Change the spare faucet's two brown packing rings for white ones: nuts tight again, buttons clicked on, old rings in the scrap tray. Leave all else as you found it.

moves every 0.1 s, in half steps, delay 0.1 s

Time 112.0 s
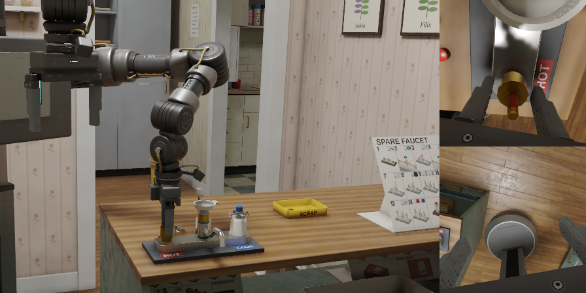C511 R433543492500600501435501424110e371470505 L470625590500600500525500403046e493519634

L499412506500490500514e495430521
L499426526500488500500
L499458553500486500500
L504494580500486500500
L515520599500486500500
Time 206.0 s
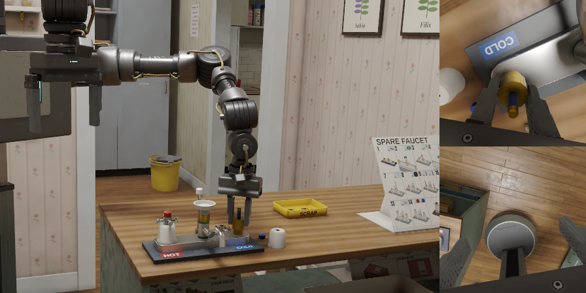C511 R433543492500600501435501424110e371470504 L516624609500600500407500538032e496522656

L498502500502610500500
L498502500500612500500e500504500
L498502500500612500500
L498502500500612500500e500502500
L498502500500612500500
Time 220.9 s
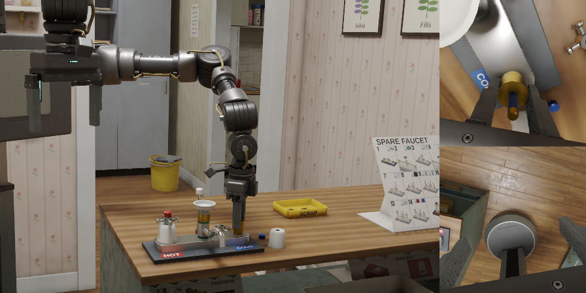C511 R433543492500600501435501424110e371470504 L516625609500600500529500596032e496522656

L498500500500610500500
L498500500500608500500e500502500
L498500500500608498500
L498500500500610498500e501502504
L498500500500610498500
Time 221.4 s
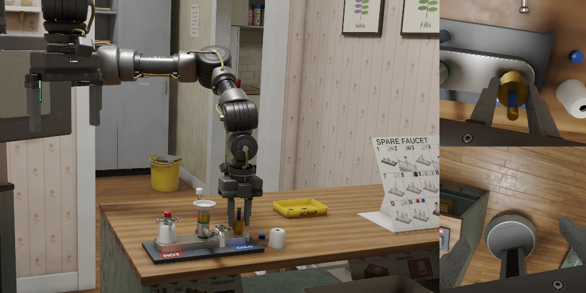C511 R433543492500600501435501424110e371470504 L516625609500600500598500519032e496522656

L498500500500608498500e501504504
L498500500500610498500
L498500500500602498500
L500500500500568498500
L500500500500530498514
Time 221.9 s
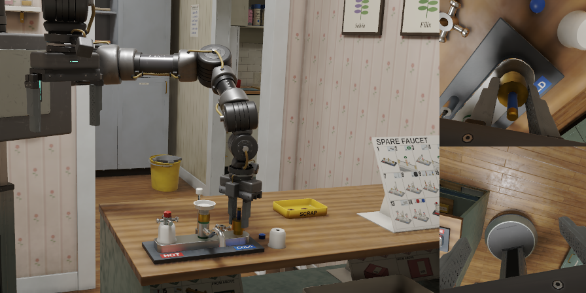C511 R433543492500600501435501424110e371469504 L516625609499600500570500429032e496521655

L500500500500508498500
L500500500500504500500
hold
hold
hold
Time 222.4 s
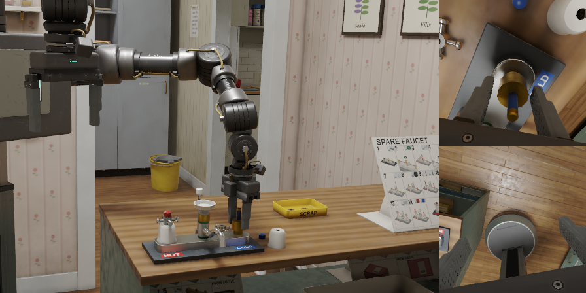C511 R433543492500600501435501424110e371469504 L516625609499600500559500419046e496520655

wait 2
L498500500500454498500
L498500500500410500500
L500500500500392500500
L500500500500390500500
L500498500500390500500
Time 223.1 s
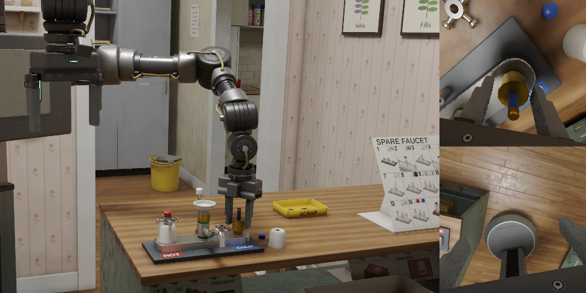C511 R433543492500600501435501424110e371469504 L516625609500600500591500459046e496523656

L500500500500390500500
L500500500500392500500
L500500500500390500500
L500500500500388500500
L500500500500388500500
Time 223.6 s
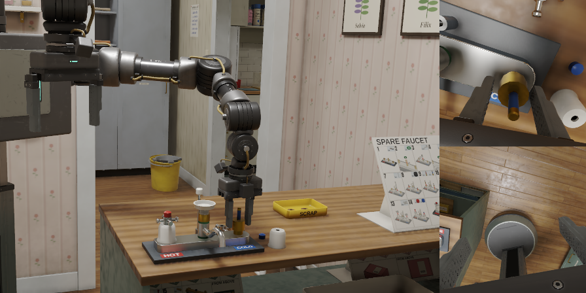C511 R433543492500600501435501424110e371469504 L516625608500600500584500555046e496529659

L498500500500390500500e500510502
L500500500500390500500
L500500500500392500500
L498500502500392500500
L500498500500390500500e499504504
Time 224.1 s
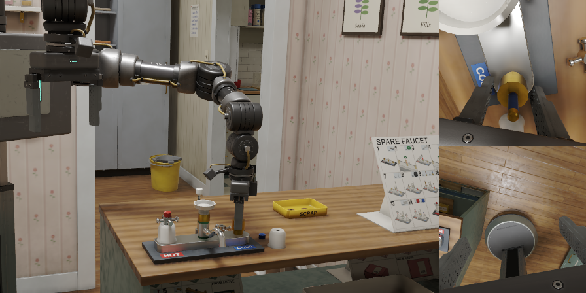C511 R433543492500600501435501424110e371469504 L516625609500600500498500600046e495533660

L500500500500390500500e500496500
L500498498500390500500
L498500500500398500500e500496500
L500500500500432500500
L500500500500470500477
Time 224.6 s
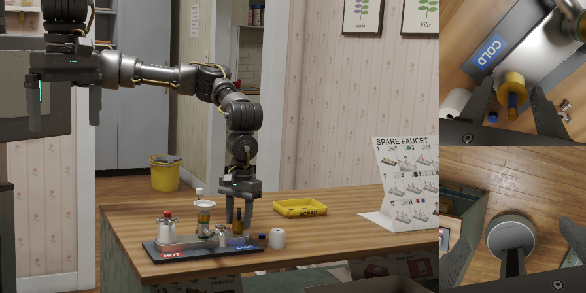C511 R433543492500600501435501424110e371470504 L516625609500600500415500553046e495533661

hold
L500500500500496500500
hold
hold
hold
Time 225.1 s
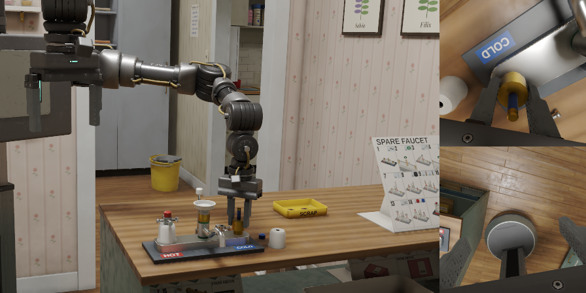C511 R433543492500600501435501424110e371470504 L516625609500600500408500540033e495533660

hold
L498498500500542500500
L498498500500584500500
L498500500502604500500e501480492
L498500500502604500500
L498500500502602500500
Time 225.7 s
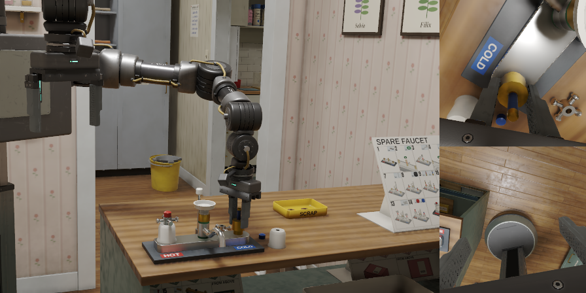C511 R433543492500600501435501424110e371470504 L516625609500600500438500579032e495531660

L498500500502604500500
L498500500502604500500
L498500500502602500500
L498498500502604500500e502478488
L498498500502602498500
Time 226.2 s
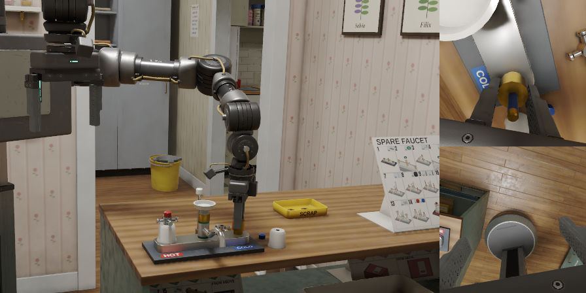C511 R433543492500600501435501424110e371470504 L516625609500600500527500596032e496527658

L498498500502602498500
L498498500502602498500
L498498500500604498500
L498498500500602498500
L498498500502602498500e499496494
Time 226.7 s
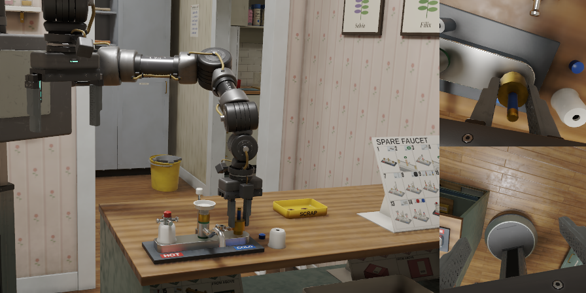C511 R433543492500600501435501424110e371470504 L516625609500600500594501535032e496523656

L498498500500602498500e500502502
Re500498500 L498498500500588498500
L498498500500572498500
L498498500500554498500
L498498500500538500500
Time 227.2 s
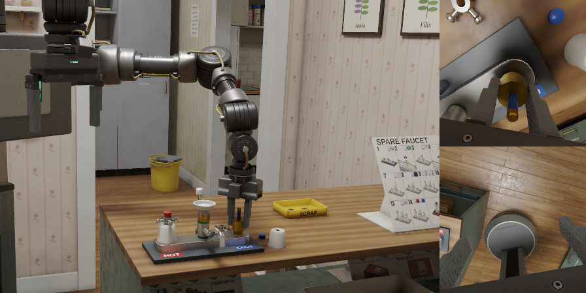C511 R433544492500600501435501424110e371470504 L516625609500600500589500455032e496522656

L498498500500520500500
hold
hold
L498498500500506500514
hold
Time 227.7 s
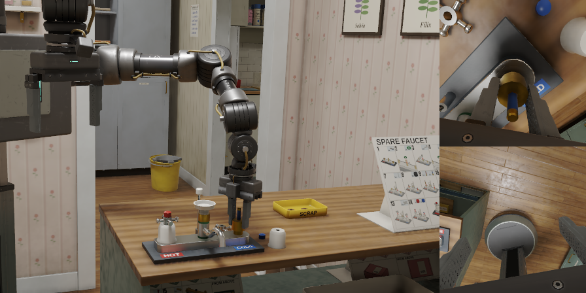C511 R433543492500600501435501424110e371469504 L516625609500600500581500442032e496521655

hold
hold
L500496500
L502478500
L502454500500498500500
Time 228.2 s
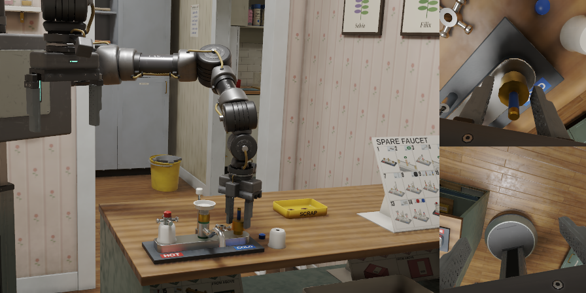C511 R433543492500600501435501424110e371469504 L516624609500600500580500440046e496521655

L500426500500494498500
L504412501500488500514
L525426503500486500500
L549460506500486500500
L572502509500486500500
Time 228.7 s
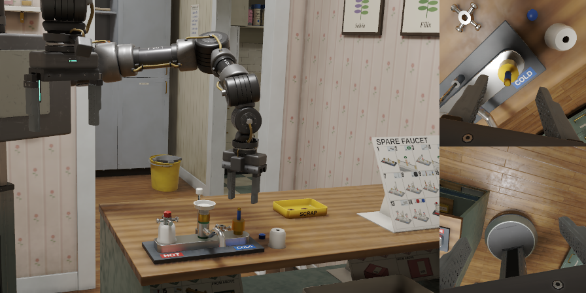C511 R433543492500600501435501424110e371469504 L518608609500600500584500446060e495512659

L584538511500486500500
L584564511500486500500e503560447
L574574511500486500500e501574443
L556566509500486500500
L537546507500486498500
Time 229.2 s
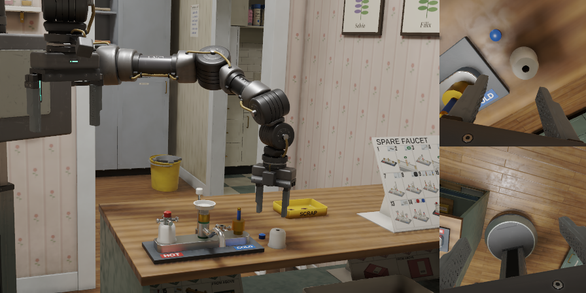C511 R433543492500600501435501424110e371469504 L540619612499600500591501458060e495522648

L518524502
L506508501
hold
hold
L500524500
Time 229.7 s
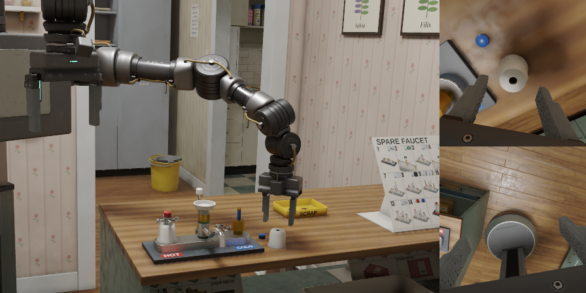C511 R433543492500600501435501424110e371469504 L543623612500600499593500462060e495528643

L500546500502500500500
L500550500
L500540500
L500524500
L500512500
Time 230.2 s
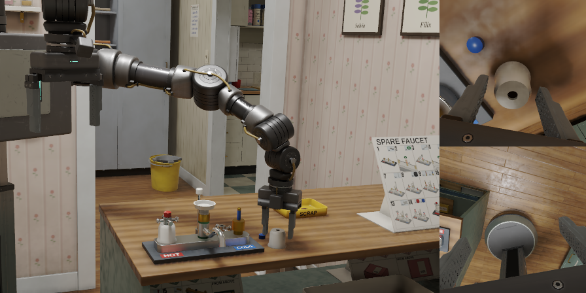C511 R433543491500600501435501424110e371469504 L543633612500600500593500462060e493535639

L500502500
hold
hold
L500500500500500500477
hold
hold
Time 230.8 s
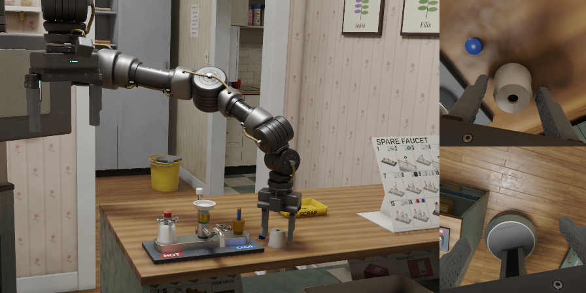C511 R433543492500600501435501424110e371469504 L543634612500600500593500463060e493537639

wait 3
L500500500500500500492
hold
hold
L494482499500506500500
L488462498500512500500
L475436497500514500500
